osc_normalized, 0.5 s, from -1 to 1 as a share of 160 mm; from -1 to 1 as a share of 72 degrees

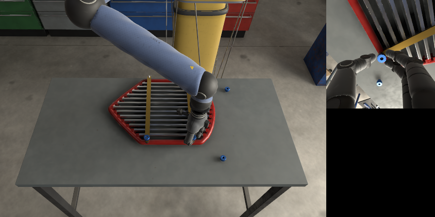R 721 -93 921, 0 0 -100, -86 51 0, 24, tips 0 -24 177, 15 22 178, -15 22 178. Base. Camera 1266 -232 1881, -59 1 -81, -1 100 1

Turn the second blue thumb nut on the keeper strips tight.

[0.000, 0.023, -0.001, -0.004, -0.001, 0.756, 0.68, 0.000, 0.000, 0.000, 0.000, 0.000, 0.000, 0.000, 0.000, 0.000, 0.000, 0.000, 0.000]
